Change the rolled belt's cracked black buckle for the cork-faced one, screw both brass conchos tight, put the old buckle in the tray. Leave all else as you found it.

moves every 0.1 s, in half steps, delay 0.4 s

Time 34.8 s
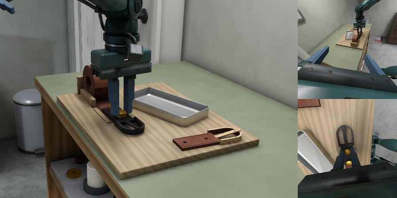C521 R488577425500600500423500436019e459497361 L422531509579533448439538431110e342578549

R500500500500388500500
R500500500499386502500
R502498501497392501500e505514496
R502490501500432500500
R499482502
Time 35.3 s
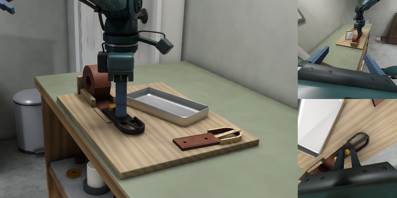C521 R488577425500600500515500401019e459497361 L422531509579533448439538431110e342578549

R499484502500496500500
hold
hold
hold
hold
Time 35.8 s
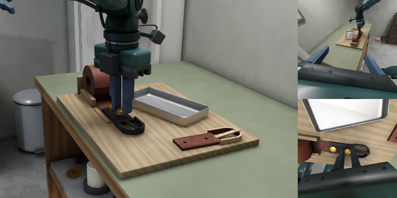C521 R488575425500600500576500436019e459499359 L422531509579533448439538431110e342578549

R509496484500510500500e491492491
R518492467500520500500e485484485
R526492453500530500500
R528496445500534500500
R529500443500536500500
